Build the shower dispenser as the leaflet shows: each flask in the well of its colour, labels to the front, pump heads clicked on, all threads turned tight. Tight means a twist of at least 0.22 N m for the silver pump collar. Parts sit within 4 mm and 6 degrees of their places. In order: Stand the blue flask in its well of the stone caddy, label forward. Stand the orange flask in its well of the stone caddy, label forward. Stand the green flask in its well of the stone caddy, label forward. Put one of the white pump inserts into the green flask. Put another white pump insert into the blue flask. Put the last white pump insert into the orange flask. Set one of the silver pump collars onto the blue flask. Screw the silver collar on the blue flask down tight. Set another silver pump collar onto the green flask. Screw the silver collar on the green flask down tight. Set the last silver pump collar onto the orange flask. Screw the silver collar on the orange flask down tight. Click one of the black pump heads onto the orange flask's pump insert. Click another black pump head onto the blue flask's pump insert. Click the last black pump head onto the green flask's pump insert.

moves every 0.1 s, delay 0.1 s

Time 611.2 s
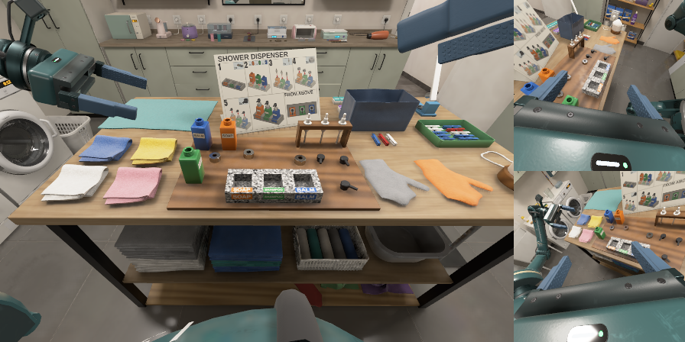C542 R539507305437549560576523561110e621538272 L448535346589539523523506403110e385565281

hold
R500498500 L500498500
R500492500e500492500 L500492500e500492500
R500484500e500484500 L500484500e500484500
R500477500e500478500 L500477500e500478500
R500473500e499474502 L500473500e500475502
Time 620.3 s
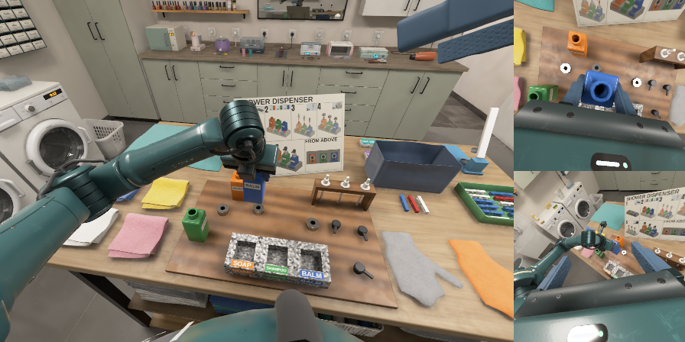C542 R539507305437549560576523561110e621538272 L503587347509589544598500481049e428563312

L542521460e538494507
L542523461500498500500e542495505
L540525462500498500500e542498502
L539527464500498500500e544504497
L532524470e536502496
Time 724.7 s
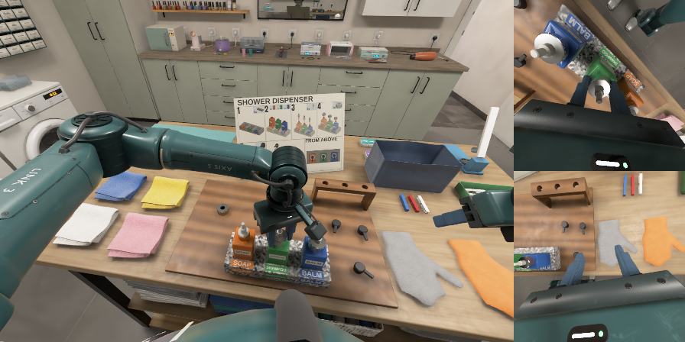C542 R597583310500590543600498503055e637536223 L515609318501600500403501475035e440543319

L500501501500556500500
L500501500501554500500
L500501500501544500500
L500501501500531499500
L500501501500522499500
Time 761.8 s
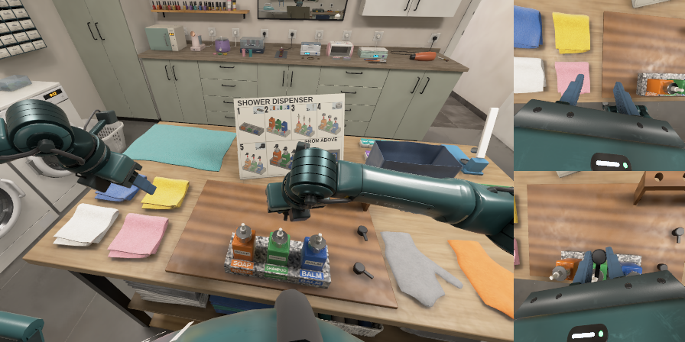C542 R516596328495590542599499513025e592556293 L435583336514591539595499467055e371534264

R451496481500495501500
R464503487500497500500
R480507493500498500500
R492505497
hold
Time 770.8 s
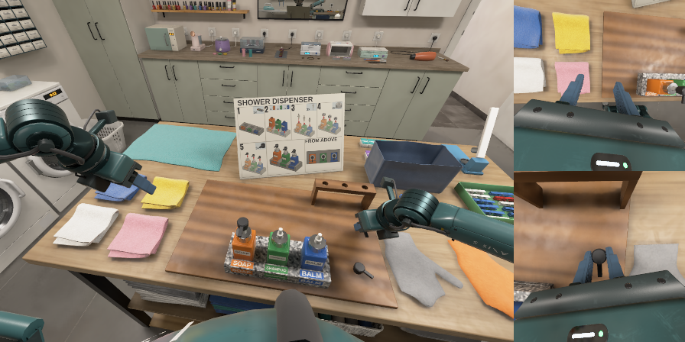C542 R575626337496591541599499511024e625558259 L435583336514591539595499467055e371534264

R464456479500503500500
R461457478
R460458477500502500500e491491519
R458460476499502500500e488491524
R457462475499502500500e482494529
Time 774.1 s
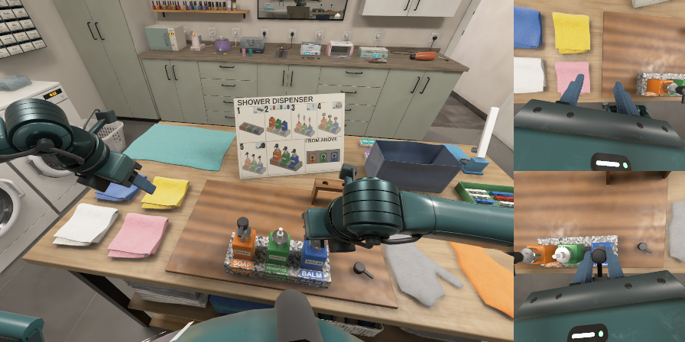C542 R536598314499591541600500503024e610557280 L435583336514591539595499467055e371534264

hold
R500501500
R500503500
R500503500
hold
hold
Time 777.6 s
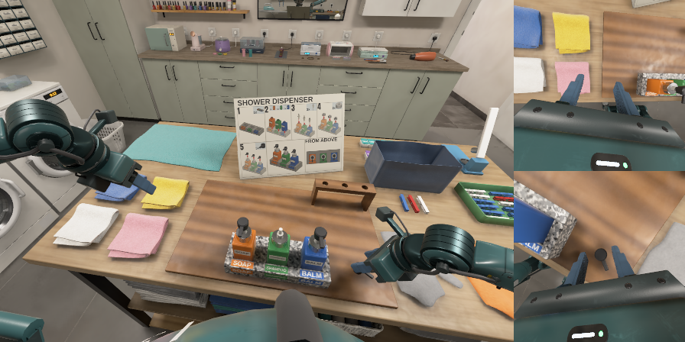C542 R567630311478592532582500557044e632555245 L435583336514591539595499467055e371534264

R501519500
R500511500
hold
hold
hold
R501500500500500500460
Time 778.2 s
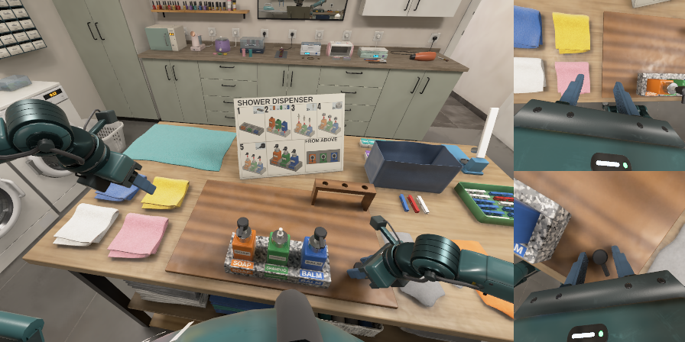C542 R567636311478592532583500556044e630559246 L435583336514591539595499467055e371534264

R501500500500500500460
R500500500500500500462
hold
hold
hold
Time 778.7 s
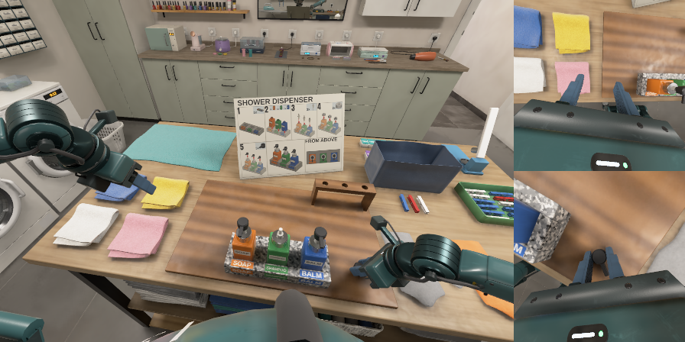C542 R567636311478592532583500556024e630559246 L435583336514591539595499467055e371534264

R500494500500501500500
R500483500500502500500e503491499
R498467501500506500500e504486500
R495452501500512500500
R490444502500518500500
R483442502500520500500
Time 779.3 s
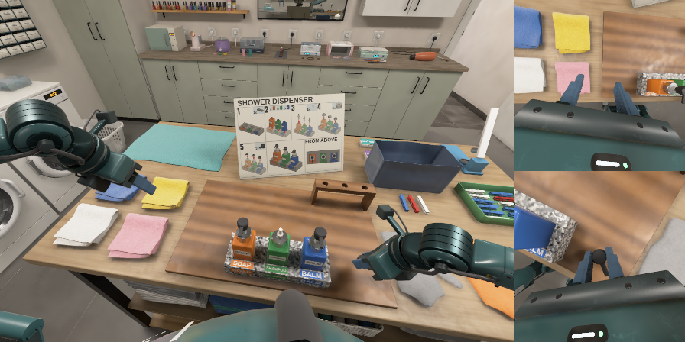C542 R566624312481592534588500548024e632554246 L435583336514591539595499467055e371534264

R474445503500520500500
R466449504500520500500e480498548
R458455505500520500500e469497561 L500500500
R452462506500520500500
R447472506500520500500
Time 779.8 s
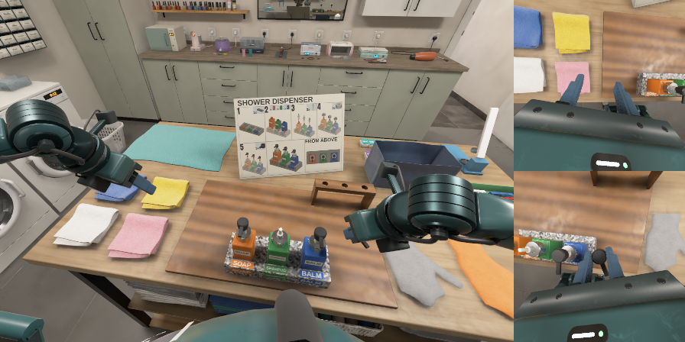C542 R551596313494592539599500514024e624552264 L435583336514591539595499467055e371534264

R443481506500520500500e436488564
R441492505500520500500e434474556
R443504505500519500500e435468544
R455515504500515501500e446475528
R473520503501510501500e467489514
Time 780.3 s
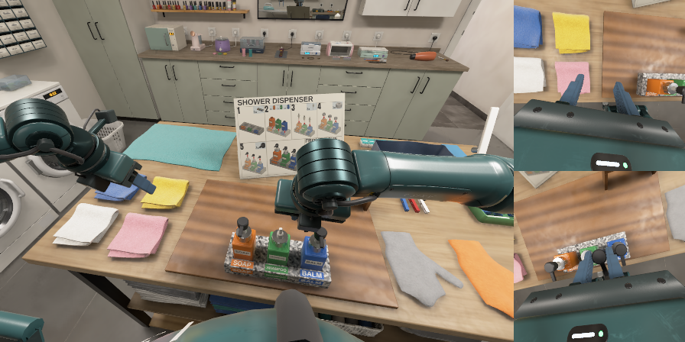C542 R522588316509592538598499478024e592543295 L435582336514591539595499467055e371534264

R488518501501505501500
R496510500500502501500
hold
hold
hold
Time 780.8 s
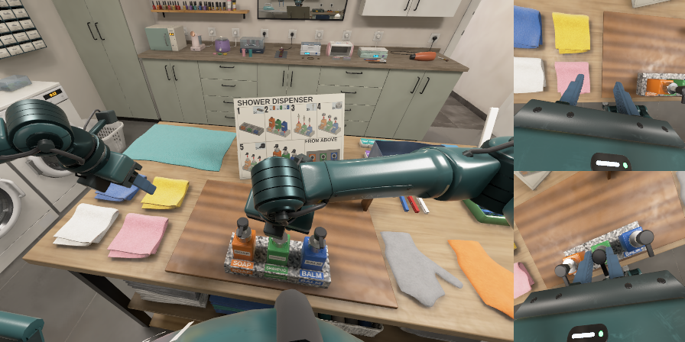C542 R515595317513592537595500469024e583542299 L435583336514591539595499467055e371534264

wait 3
R500503500499501500500
R501506500
R501508500
R500508500
R500508500
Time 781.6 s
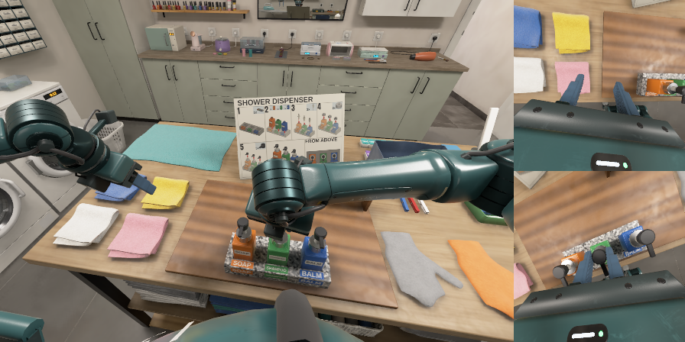C542 R515597317513592536595499468024e583543299 L435583336514591539595499467055e371534264

R500509500
R500511500
R500512500
R501511500
R501507500
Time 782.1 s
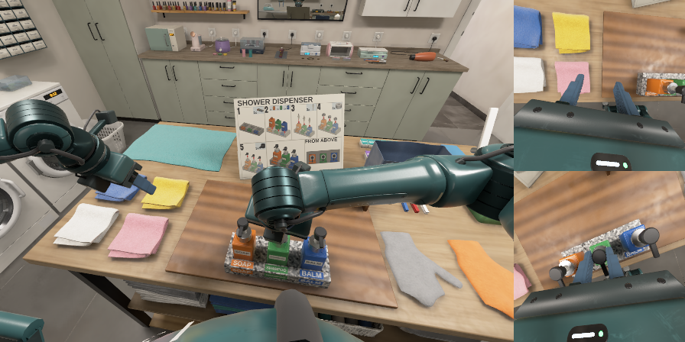C542 R515599317513592537595500468024e583544299 L435583336514591539595499467055e371534264

R501504500
R500500500
R500497500
R500496500
R500496500
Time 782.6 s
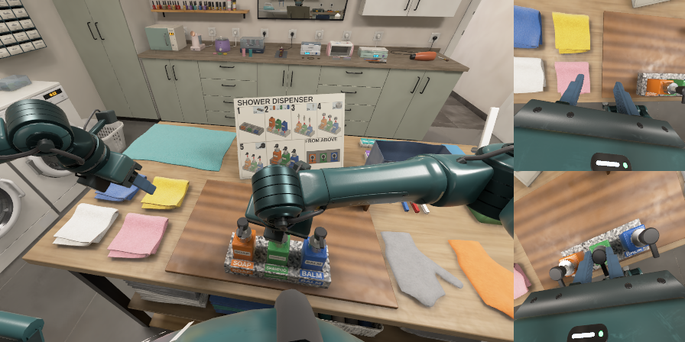C542 R515599317513592536595500468024e583544299 L435583336514591539595499467055e371534264

hold
hold
hold
R500502500
R500503500
R500503500
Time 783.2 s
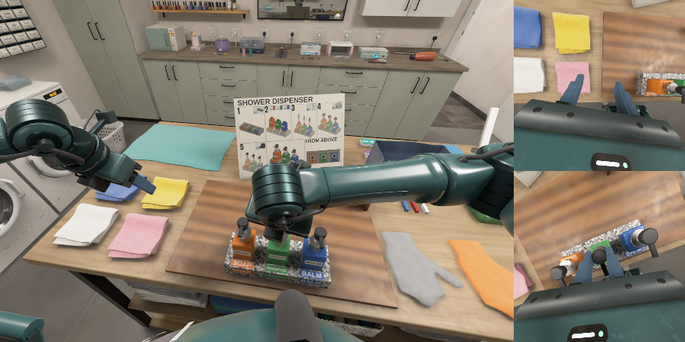C542 R515599317513592536595500468024e583544299 L435583336514591539595499467055e371534264

hold
hold
hold
R500500500500500500524
hold
hold
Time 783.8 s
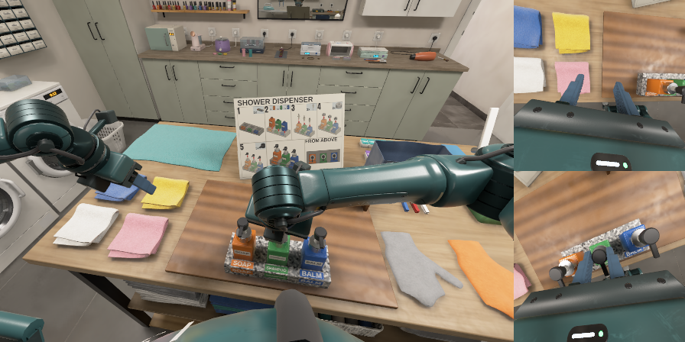C542 R515599317513592536595500468031e583544299 L435583336514591539595499467055e371534264

hold
hold
hold
R500499500
hold
R500493500
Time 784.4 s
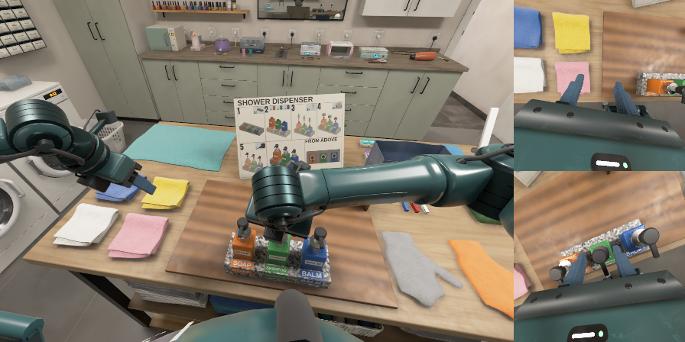C542 R515599317513592536595500468048e583544299 L435583336514591539595499467055e371534264

R500483500
R507474499
R519470498
R534470497
R548472496
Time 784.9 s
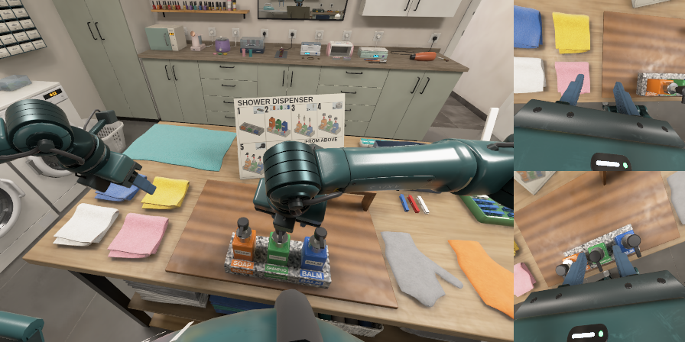C542 R520588316513592536595500468048e587539298 L435583336514591539595499467055e371534264

R557476495
R559480495e554488462
R552487496e546492462
R539494497e532496469
R523500498
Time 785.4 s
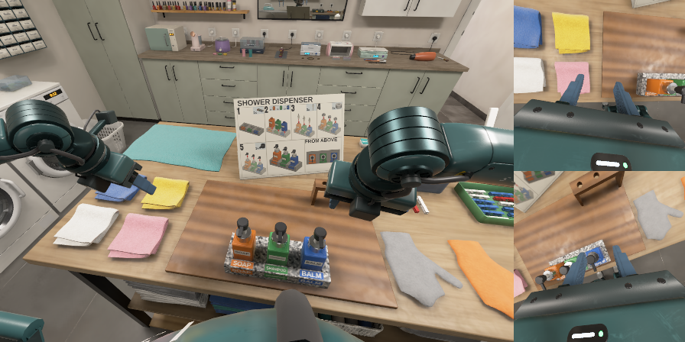C542 R547578314512592536595500468048e612533282 L435583336514591539595499467055e371534264

R509501499
R502501500
hold
hold
hold
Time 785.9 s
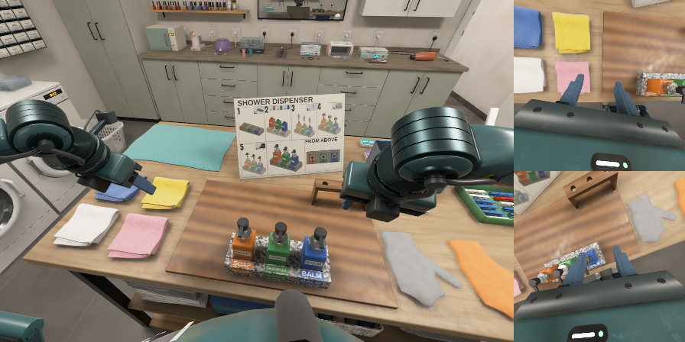C542 R552578314513592536595500468048e618533276 L435583336514591539595499467055e371534264

hold
hold
hold
hold
hold
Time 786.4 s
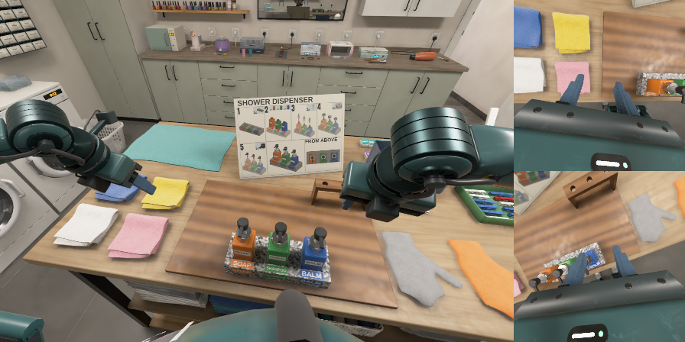C542 R552578314513592536595500468048e617533276 L435583336514591539595499467055e371534264

done
